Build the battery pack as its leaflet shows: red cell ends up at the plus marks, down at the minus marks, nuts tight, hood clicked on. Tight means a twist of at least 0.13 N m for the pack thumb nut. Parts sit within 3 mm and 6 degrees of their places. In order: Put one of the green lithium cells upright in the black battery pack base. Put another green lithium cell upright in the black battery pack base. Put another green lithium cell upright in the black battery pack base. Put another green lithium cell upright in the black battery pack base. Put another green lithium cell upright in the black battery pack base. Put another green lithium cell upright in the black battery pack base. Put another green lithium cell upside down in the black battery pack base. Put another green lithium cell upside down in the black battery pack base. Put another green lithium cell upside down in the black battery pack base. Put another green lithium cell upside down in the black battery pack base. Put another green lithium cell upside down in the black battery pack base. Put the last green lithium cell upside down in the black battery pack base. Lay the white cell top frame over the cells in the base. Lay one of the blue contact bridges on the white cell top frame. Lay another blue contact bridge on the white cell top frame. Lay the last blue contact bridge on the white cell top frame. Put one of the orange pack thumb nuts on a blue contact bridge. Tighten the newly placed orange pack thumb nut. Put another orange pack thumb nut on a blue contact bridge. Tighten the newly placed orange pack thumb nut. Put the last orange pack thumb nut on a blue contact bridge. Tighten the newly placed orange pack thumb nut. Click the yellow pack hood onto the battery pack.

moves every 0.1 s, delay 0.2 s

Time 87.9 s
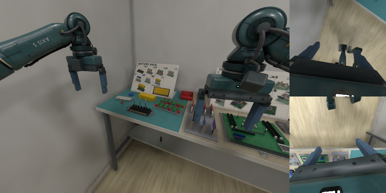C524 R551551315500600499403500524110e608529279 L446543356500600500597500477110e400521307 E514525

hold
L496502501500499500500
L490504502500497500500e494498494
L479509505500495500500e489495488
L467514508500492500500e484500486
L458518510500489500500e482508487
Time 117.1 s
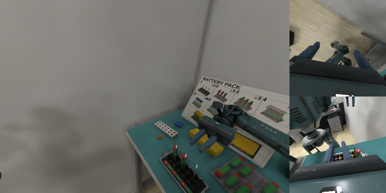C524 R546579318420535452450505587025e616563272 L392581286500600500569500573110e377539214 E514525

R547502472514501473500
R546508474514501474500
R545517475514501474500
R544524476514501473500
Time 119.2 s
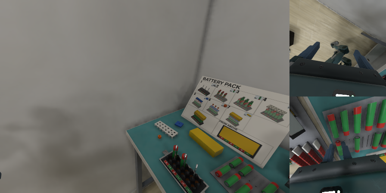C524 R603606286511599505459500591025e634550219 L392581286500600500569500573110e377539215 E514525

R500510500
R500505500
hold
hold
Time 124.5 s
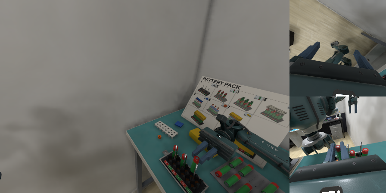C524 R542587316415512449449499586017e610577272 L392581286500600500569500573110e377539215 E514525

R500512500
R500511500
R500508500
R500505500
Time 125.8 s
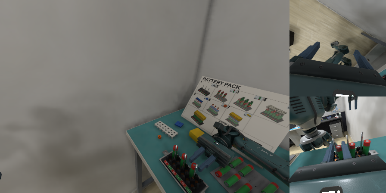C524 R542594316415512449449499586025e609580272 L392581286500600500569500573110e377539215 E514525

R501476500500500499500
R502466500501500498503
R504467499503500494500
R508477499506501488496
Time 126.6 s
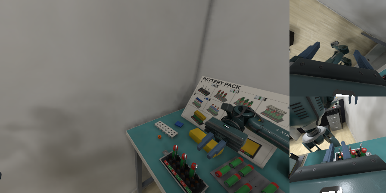C524 R548578315421541454450501587024e616565270 L392581286500600500569500573110e377539215 E514525

R516514501513502473500
R515520502514502473500
R515524502514502473500
R515524502514502473500e505485495
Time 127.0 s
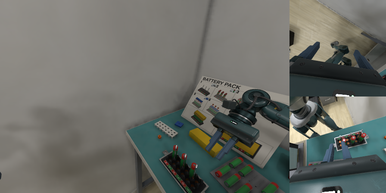C524 R555583315444577468453502588024e620556268 L392581286500600500569500573110e377539215 E514525

R515523502514502473500
R515523502514502473500
R515522502513502474500
R514520502513502475500
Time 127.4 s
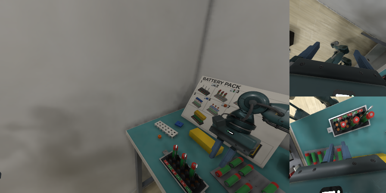C524 R561593316479597488457502590024e621551267 L392580286500600500569500573110e377539215 E514525

R512516502511501479500
R508510502507501486500
R503504501503500493500
R501501500501500498500
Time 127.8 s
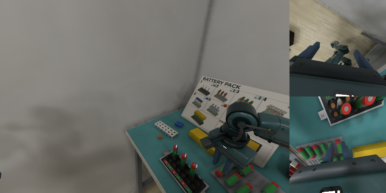C524 R566600317508600503459500591024e621550268 L392580286500600500569500573110e377539215 E514525

hold
hold
hold
hold
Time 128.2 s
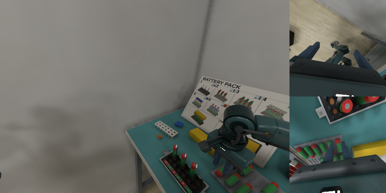C524 R566600317511599505459500591024e620550269 L392580286500600500569500573110e377539215 E514525

hold
hold
R500501499
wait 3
R499509500
R499519499
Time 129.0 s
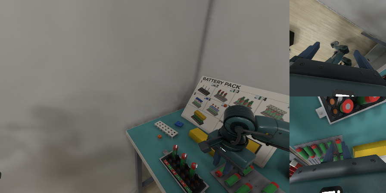C524 R567600317511599505459500591024e620550269 L392580286500600500569500573110e377539215 E514525

R499521499
R499517499
R499513500
R500510500
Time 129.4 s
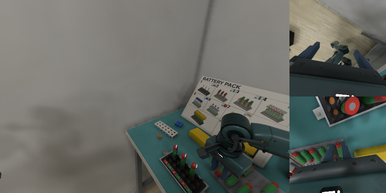C524 R566608316511599505459500591024e620553269 L392580286500600500569500573110e377539215 E514525

hold
hold
R500500500500500500485
hold
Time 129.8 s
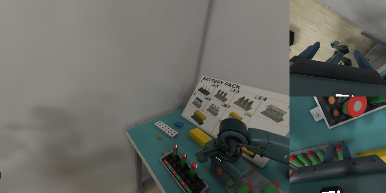C524 R566611316511599505459500591024e620554269 L392580286500600500569500573110e377539215 E514525

hold
hold
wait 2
R500488500
R500475500
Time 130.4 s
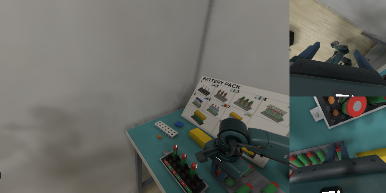C524 R566611316511599505459500591017e620554269 L392580286500600500569500573110e377539215 E514525

R498468502500500501500
R496468503499502504500
R491471507497505511500
R486473512496508518500
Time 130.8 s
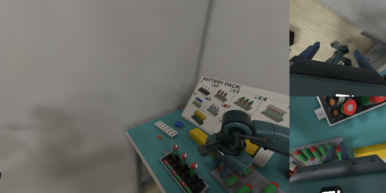C524 R565601317510599505459500591017e620550269 L392580286500600500569500573110e377539215 E514525

R482473515495510523500
R480471517494512525500
R480469518494513526500
R480469518495512526500e498500503
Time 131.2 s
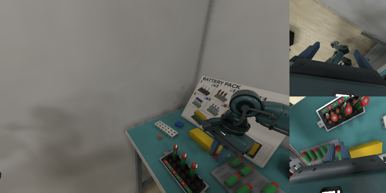C524 R560590321487599499470497595017e620549269 L392580286500600500569500573110e377539215 E514525

R480469518495511525500
R482471517495511523500
R488479512496508517500
R494488506498505510500
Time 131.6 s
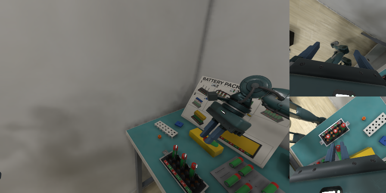C524 R551576329450587497489497599017e618550271 L392581287500600500569500573110e377539215 E514525

R497495503
hold
hold
hold
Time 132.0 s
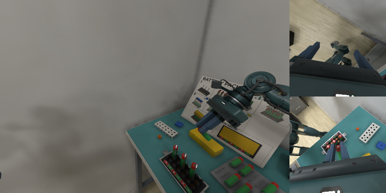C524 R548570333436577498498500600017e618551271 L392581286500600500569500573110e377539215 E514525

hold
R497500499500500503500
R493500499500500506500
R488500500499500511500
R483500500499500516500
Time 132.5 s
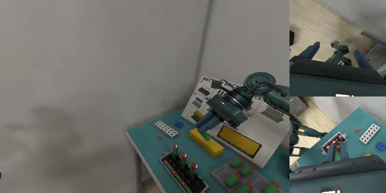C524 R547570332434575498498500600017e618552271 L392581286500600500569500573110e377539215 E514525

R480500500499500519500
R480499499499500519500
R480499499499501519500
R480499500499501520500
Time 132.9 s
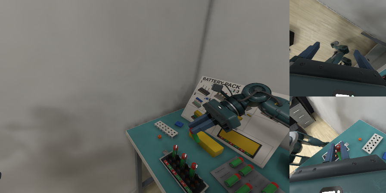C524 R538570332416555497497501600017e618561270 L392581286500600500569500573110e377539215 E514525

R480499500499500520500
R481499499499500519500
R483499499499500517500
R486499500499500515500
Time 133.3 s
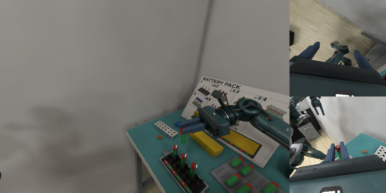C524 R530570332404528497498502600017e615572269 L392581286500600500569500573110e377539215 E514525

R491500500500501511500
R495504500500501505500
R498515499500500502500
R499529500
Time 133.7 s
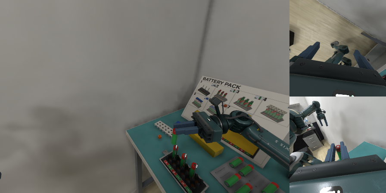C524 R526570332401513498498503600017e613578268 L392581286500600500569500573110e377539215 E514525

R500537500
R501537500
R501529500
R500519500500500499500
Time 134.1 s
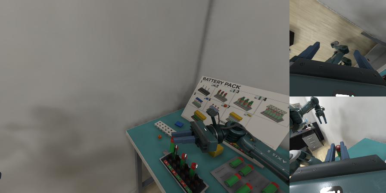C524 R525584332401512498498503600017e611585265 L392581286500600500569500573110e377539215 E514525

R499513500e499501499
R500511500e499501499
R500508500e499502499
R500506500e499502500
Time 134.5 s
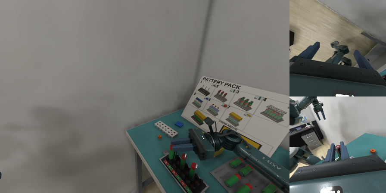C524 R526591332401513498498503600017e610587264 L392581287500600500569500573110e377539215 E514525

hold
hold
hold
hold
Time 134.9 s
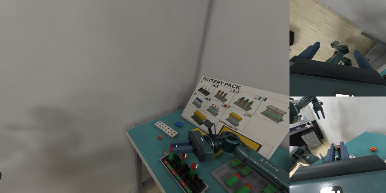C524 R525593332401513498498503600017e610588264 L392581286500600500569500573110e377539215 E514525

hold
hold
R500499500
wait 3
R501500500500500500515
R501500500500500500508
R500500500
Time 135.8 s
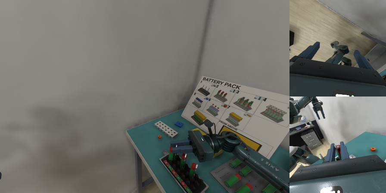C524 R525593332401513498498503600017e610588264 L392581286500600500569500573110e377539215 E514525

hold
R500495500
R500487500
R500477500
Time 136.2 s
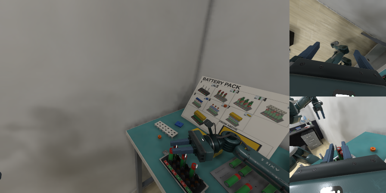C524 R526592332401513498498503600025e610587264 L392581286500600500569500573110e377539215 E514525

R500469499500499498503
R502468499502498494500
R504476499503498488496
R505481498504496482500
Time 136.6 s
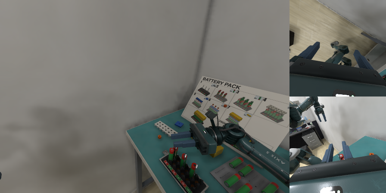C524 R526580332401517496497502600028e612582267 L392581286500600500569500573110e377539215 E514525

R506482497505495477500
R508482497506494474500
R510484497506494473500
R513486497507494473500
